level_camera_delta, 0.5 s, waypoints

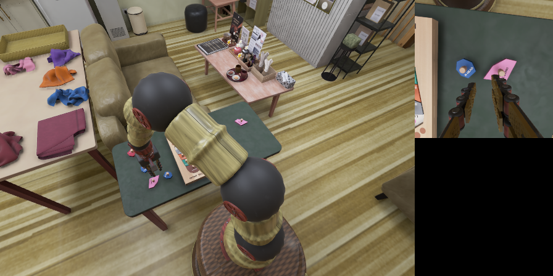R -257 879 403, 1 100 1, -83 1 -56, 28. Base. Camera 966, 0 83 56, 100 0 0

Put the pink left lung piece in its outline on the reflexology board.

R478516469499521501500 B500500500
